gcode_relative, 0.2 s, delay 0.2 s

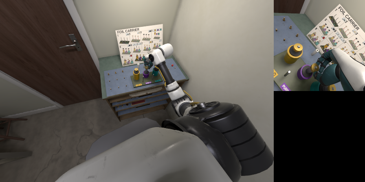R 514 -349 137, 1 -1 -100, 99 14 1, 9, tips 17 34 123, 23 66 126, 5 51 120, -10 43 56, -22 41 51. Base. Camera 59 -37 672, 47 -22 -86, -42 -91 0

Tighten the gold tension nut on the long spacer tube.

G91 G1 X-0.5 Y2.0 Z0.6 A0.2 B0.1 C1.0 S18.4
M100 (thumb) -1.5 -7.0 1.0
M100 (index) -0.4 7.4 0.9
M100 (middle) 0.0 4.8 0.8
